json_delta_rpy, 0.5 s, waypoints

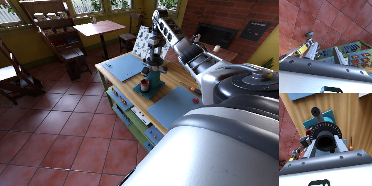R 491 -543 1022, 0 0 -100, 0 -100 0, 57. L 359 240 1003, 0 0 -100, 87 -50 -1, 52. Base. Head -42 47. Camera 99 -53 1343, 51 -46 -73, -67 -74 0

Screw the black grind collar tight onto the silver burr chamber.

{"right": {"position": {"x": -0.1, "y": 0.1, "z": 0.2}, "rotation": {"roll": 0.0, "pitch": 0.0, "yaw": 12.4}, "grip": 0.62}, "left": {"position": {"x": 0.0, "y": 0.0, "z": 0.1}}}
